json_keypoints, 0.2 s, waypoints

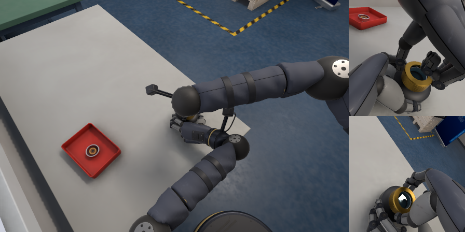R 625 -68 912, 0 0 -100, 54 -84 0, 55, tips 15 11 125, 24 82 126, 6 82 126, -10 42 59, -22 41 53. L 615 -64 872, 70 -41 -59, -50 -87 0, 78, tips 15 -1 124, 24 -95 125, 6 -94 125, -10 -43 56, -22 -42 51. Camera 376 189 1458, 40 -32 -86, -59 -81 3
{"right": {"points": [623.9, -68.0, 1032.2, 604.1, -36.4, 912.1, 645.0, -99.7, 912.3], "thumb": [15.1, 11.4, 124.8], "index": [24.3, 81.6, 125.7], "middle": [6.4, 81.9, 125.9], "ring": [-10.0, 41.6, 58.5], "little": [-21.7, 40.6, 53.3]}, "left": {"points": [531.6, -15.2, 942.5, 590.8, -106.5, 872.0, 639.9, -21.7, 871.7], "thumb": [14.8, -1.4, 124.5], "index": [24.1, -94.8, 125.2], "middle": [6.2, -93.9, 125.1], "ring": [-10.1, -42.5, 55.8], "little": [-21.9, -41.7, 51.0]}}

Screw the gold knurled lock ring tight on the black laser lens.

{"right": {"points": [624.1, -68.2, 1031.0, 592.6, -44.1, 910.9, 656.8, -91.9, 911.2], "thumb": [15.1, 8.4, 124.8], "index": [24.3, 84.6, 125.7], "middle": [6.4, 84.9, 125.9], "ring": [-10.0, 41.2, 59.5], "little": [-21.5, 40.0, 54.1]}, "left": {"points": [531.8, -15.7, 941.6, 594.9, -100.0, 870.8, 636.5, -28.1, 870.9], "thumb": [16.1, -47.4, 116.5], "index": [22.0, -69.1, 124.2], "middle": [5.5, -72.2, 122.2], "ring": [-10.6, -42.1, 56.3], "little": [-21.4, -41.3, 51.3]}}
